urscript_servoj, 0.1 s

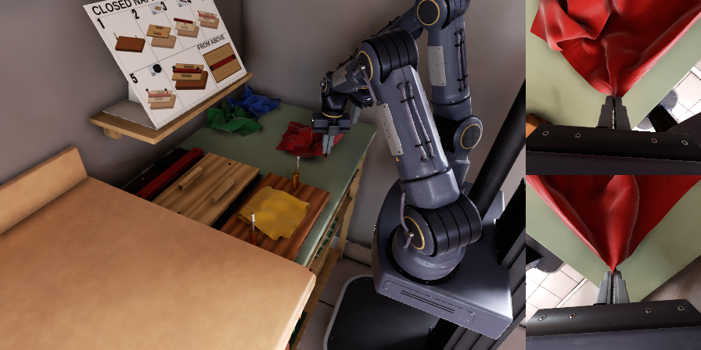R joints -45 31 -82 115 18 47 -91, 365 -352 77, 2 -4 -100, 75 -66 4, 2. L joints -47 53 0 85 -18 58 -3, 394 -138 63, 2 0 -100, -87 -49 -2, 2. Torso joints 438. Base. Camera 161 797 680, 35 -71 -61, -89 -45 1
servoj([-0.7926, 0.5473, -1.4240, 2.0119, 0.3082, 0.8219, -1.5834]) # right
rq_move(250) # right
servoj([-0.8148, 0.9179, 0.0078, 1.4804, -0.3074, 1.0064, -0.0489]) # left
rq_move(250) # left
set_torso([0.438])
set_base([0.000, 0.000, 0.0000])

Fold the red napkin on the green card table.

servoj([-0.9099, 0.5210, -1.4856, 1.9698, 0.2230, 0.8778, -1.5984]) # right
rq_move(244) # right
servoj([-0.8295, 0.8179, 0.0249, 1.5127, -0.3241, 1.0762, -0.0997]) # left
rq_move(255) # left
